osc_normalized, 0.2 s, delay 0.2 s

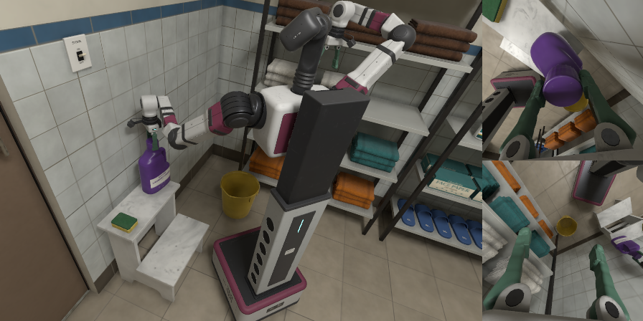R 269 -289 1193, 0 0 -100, 0 100 0, 100. L 476 426 771, 1 0 -100, 98 18 1, 55. Camera -590 556 1512, 68 -40 -61, -42 -90 12

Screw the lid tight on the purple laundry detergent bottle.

[0.000, 0.000, 0.000, 0.000, 0.000, 0.000, -1.00, 0.000, -0.002, 0.001, 0.000, 0.000, 0.000, -0.53]
